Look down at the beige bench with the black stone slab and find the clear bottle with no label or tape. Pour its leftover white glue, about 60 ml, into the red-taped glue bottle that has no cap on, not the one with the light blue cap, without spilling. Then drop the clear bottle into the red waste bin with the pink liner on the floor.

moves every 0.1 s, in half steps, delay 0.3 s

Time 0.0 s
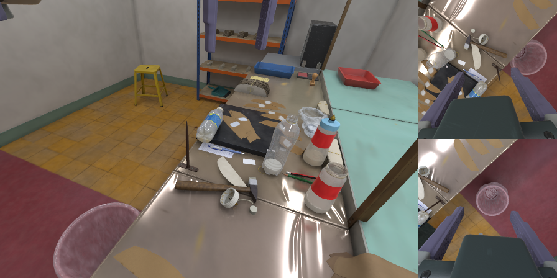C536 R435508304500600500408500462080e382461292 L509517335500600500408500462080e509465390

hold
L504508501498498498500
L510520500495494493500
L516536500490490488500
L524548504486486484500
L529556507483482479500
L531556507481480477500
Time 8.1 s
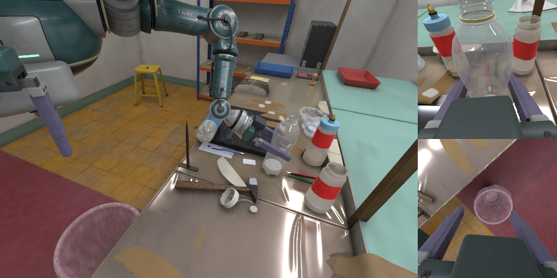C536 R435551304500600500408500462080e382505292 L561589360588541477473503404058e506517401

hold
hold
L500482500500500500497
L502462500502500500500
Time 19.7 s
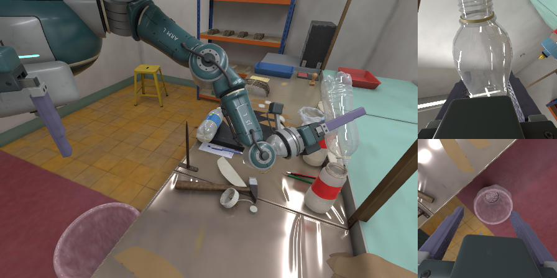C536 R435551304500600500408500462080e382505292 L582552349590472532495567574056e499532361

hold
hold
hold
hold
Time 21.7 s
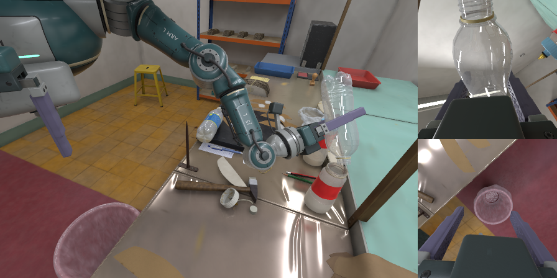C536 R435551304500600500408500462080e382505292 L582552349590472532495567574056e499532361

hold
hold
hold
hold
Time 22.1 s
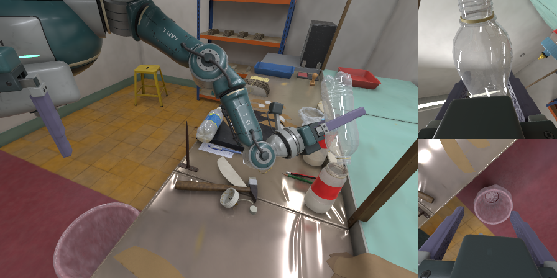C536 R435551304500600500408500462080e382505292 L582552349590472532495567574056e499532361

hold
hold
hold
hold
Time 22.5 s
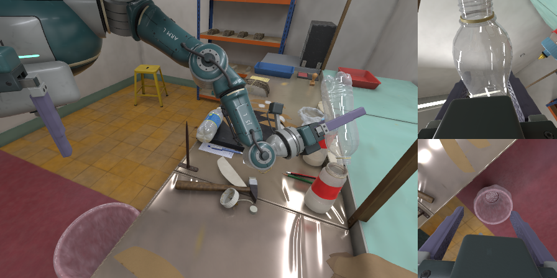C536 R435551304500600500408500462080e382505292 L582552349590472532495567574056e499532361

hold
hold
hold
hold
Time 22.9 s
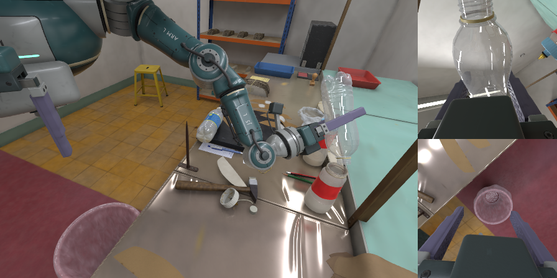C536 R435551304500600500408500462080e382505292 L582552349590472532495567574056e499532361

hold
hold
hold
hold
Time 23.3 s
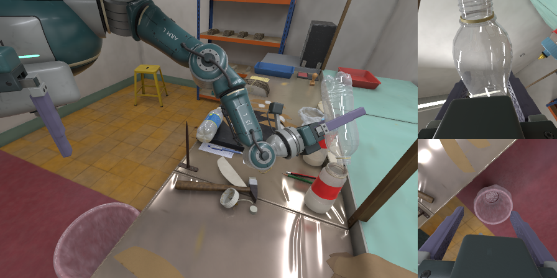C536 R435551304500600500408500462080e382505292 L582552349590472532495567574056e499532361

hold
hold
hold
hold
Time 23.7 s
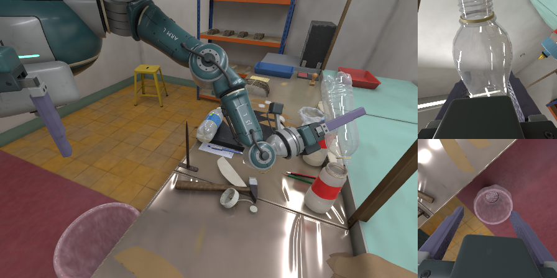C536 R435551304500600500408500462080e382505292 L582552349590472532495567574056e499532361

hold
hold
hold
hold
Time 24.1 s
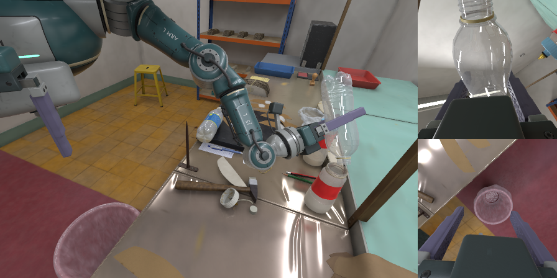C536 R435551304500600500408500462080e382505292 L582552349590472532495567574056e499532361

hold
hold
hold
L500500502
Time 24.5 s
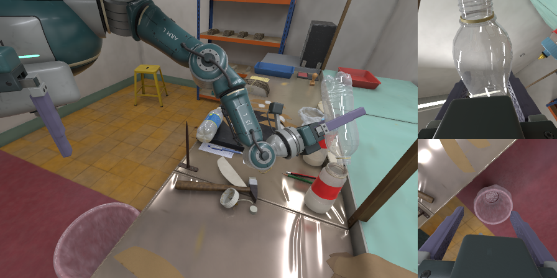C536 R435551304500600500408500462080e382505292 L582552349590472532495567574056e499532361

L499504506494500501500
L498508512486500500500
L499516520476500498500
L498522526468500497500
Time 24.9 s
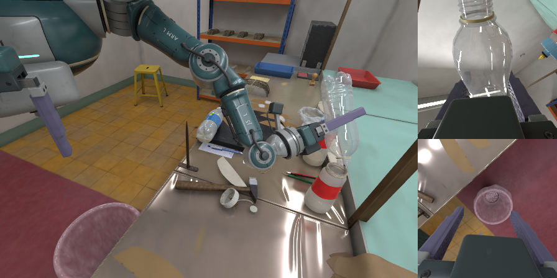C536 R435551304500600500408500462080e382505292 L582552349591472532495567574056e499532362

L498528526464500496500
L498530526462500496500e501500504
L498532524460500496500
L499532522460500496500
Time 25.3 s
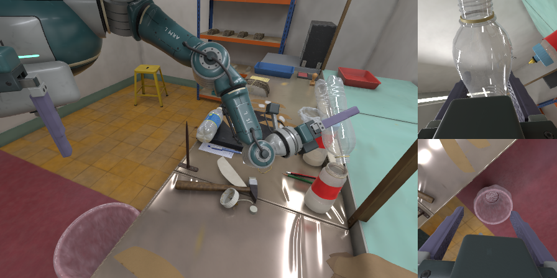C536 R435551304500600500408500462080e382505292 L581555353590476536495578563056e500532363

L497534520462500498500
L497534518462500498500
L500532516460500496500
L500532514460500496500
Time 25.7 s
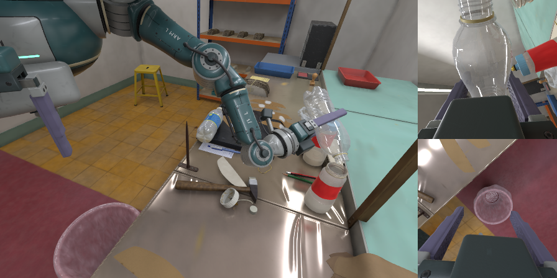C536 R435551304500600500408500462080e382505292 L581561358590485541498592539056e500533364

L498530510460500498500
L499526508462500498500
L493518509462504496500
L484508512464512496500
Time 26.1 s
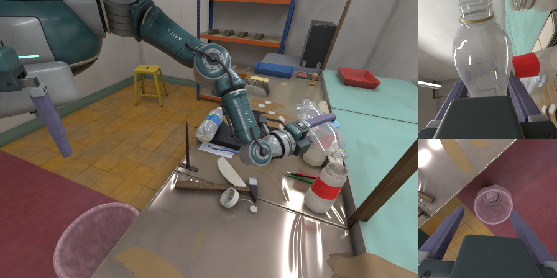C536 R435551304500600500408500462080e382505292 L581568362590495544500599511056e501533367

L478502513470522497500
L472500514476528498500
L467500515482532499500
L465500517488536500500
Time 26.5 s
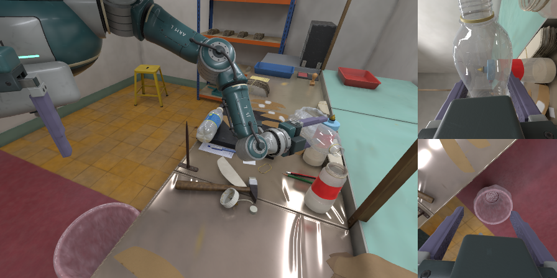C536 R435551304500600500408500462080e382505292 L579572363591505540502599484056e504530373

L463500517494538499500
L461500514496540499500
L457500514498540500500
L455500513500540500500
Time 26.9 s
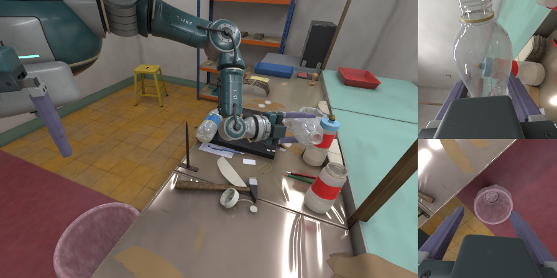C536 R435551304500600500408500462080e382505292 L573572366597509521498595470056e507523389

L453498513502540498500
L451496513502540498500
L446496512502540500500
L444496511504540501500
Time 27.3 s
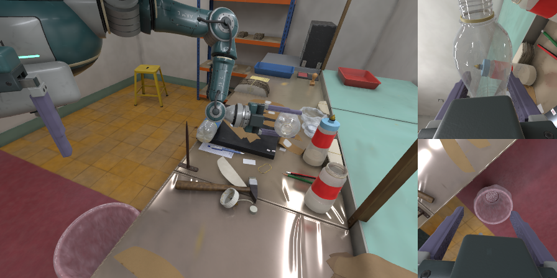C536 R435551304500600500408500462080e382505292 L564572369599509490488595470056e506517401

L440496511506540499500
L434494510506540499500
L425492511506538501500
L417490511508538501500
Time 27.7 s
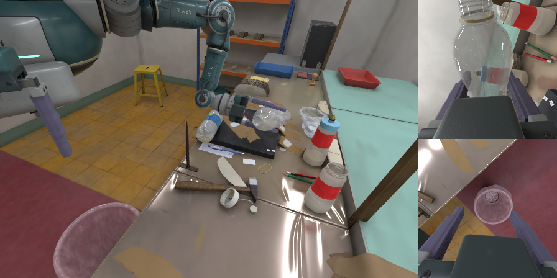C536 R435551304500600500408500462080e382505292 L553571372592510462480595476056e504512409

L405490510510538502500
Re500500502 L399490509512538502500e500490498
L392490507514536502500
L386490505514534504500
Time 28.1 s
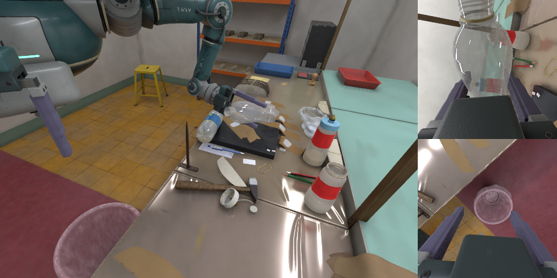C536 R435551304500600500408500462080e382505292 L537569375578513439474596487056e502507412

L382492502513532506500
L381496500515532508500
L381502498515530508500e507528491
L382508494513528510500e505540493
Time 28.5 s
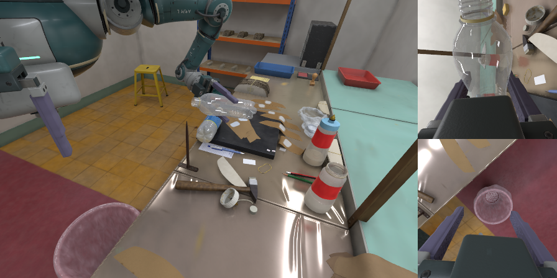C536 R435551304500600500408500462080e382505292 L515567377560521423470595503056e502505412

L382516492512526514500
L382524488513526518500
L382532488513526520500e489550508
L385542484513526522500e482552511
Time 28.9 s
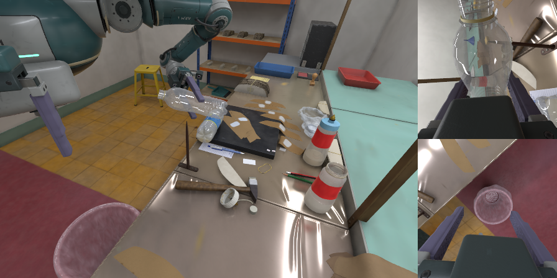C536 R435551304500600500408500462080e382505292 L493567377544532416467592518056e503510411

L389552483512524526500
L396562480512524530500
L402572477513522530500
L406578477515522533500
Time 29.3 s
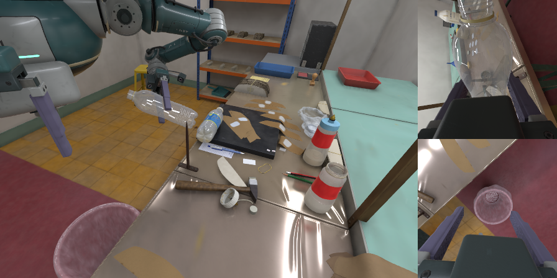C536 R435551304500600500408500462080e382505292 L469572375524545414459585533056e501520413

L413584476517520533500
L419588475519518531500
L423590474520516529500
L425592474522514530500
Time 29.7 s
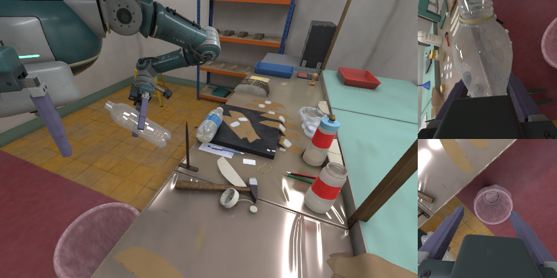C536 R435551304500600500408500462080e382505292 L446587370498555417448570548056e497531412

L431594477524512528500
L433594475525510524500e471556455
L435592476525508522500e465556450
L435592476525506520500e459554451
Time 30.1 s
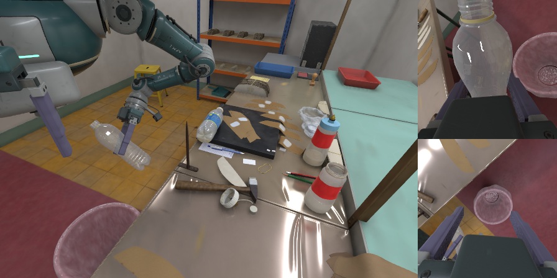C536 R435551304500600500408500462080e382505292 L429605366476563426440551562056e493542407

L437594476526504516500e451552452
L437592476526502512500e443550453
L437590474525500510500e435546451
L437588476523500508500
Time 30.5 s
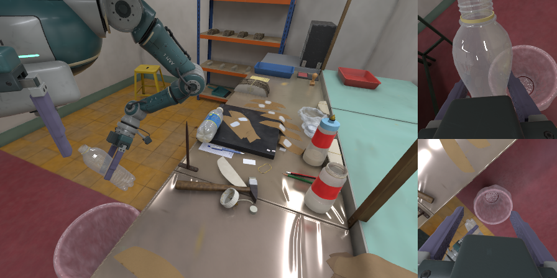C536 R435551304500600500408500462080e382505292 L415625360461569439437529572056e486554398

L439584476522498503500
L443578479522496501500
L454560485516496499500
L467542491512498498500
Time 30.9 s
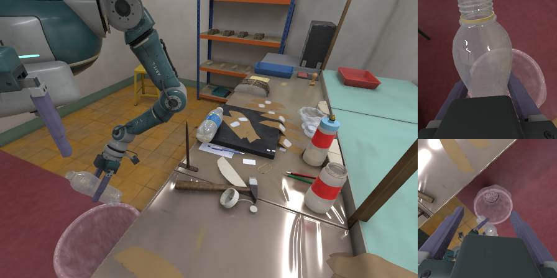C536 R435551304500600500408500462080e382505292 L403642356456574450436513576056e472564389

L484522496
hold
hold
hold
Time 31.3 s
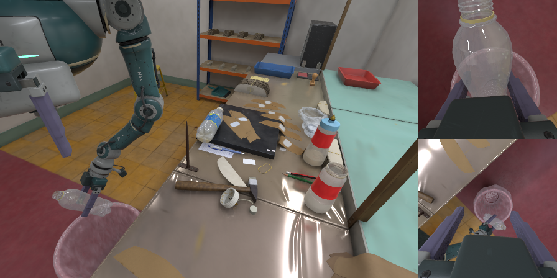C536 R435551304500600500408500462080e382505292 L391657352456580459434502575056e455568383

hold
L500500500
hold
hold
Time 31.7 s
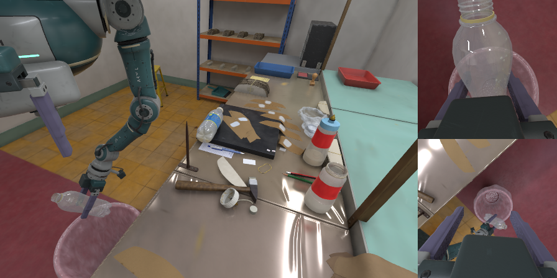C536 R435551304500600500408500462080e382505292 L391658351456581460434502575056e454568382

L500500500500500500524
hold
hold
hold
